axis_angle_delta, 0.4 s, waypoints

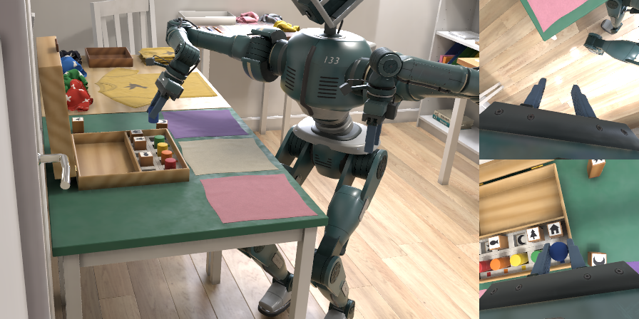R 399 -387 867, 40 -31 -86, -61 -79 0, 31. L 368 315 955, 0 0 -100, -98 -17 0, 50. Base. Camera 1737 826 1525, -76 -50 -41, -57 82 6

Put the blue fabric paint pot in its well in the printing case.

right position: 0.1 1.0 -4.5; rotation: 0.28 0.41 -0.87 0.9; gripper: 2.8
left position: 0.0 0.0 0.0
base: 0.0 0.0 0.0
